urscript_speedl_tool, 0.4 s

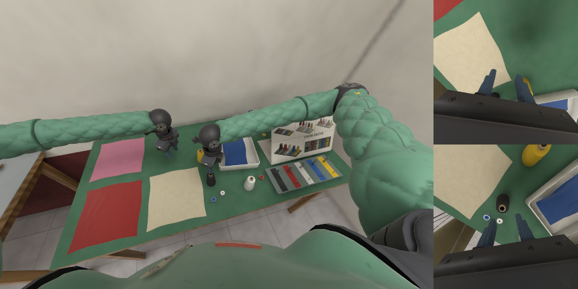R -19 587 353, 0 100 0, 38 -1 92, 41. L -219 587 435, 0 100 0, 38 0 92, 41. Base. Head -8 50. Camera 746, 0 77 64, 100 0 0

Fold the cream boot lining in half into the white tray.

speedl(in_tool([0.056, -0.072, 0.015, 0.02, -0.01, -0.65]), a=5) # right
rq_move(160) # right
speedl(in_tool([0.037, -0.213, 0.015, 0.00, 0.00, -0.65]), a=5) # left
rq_move(160) # left
set_base([0.000, 0.000, 0.000])
set_head([0.00, 0.00])
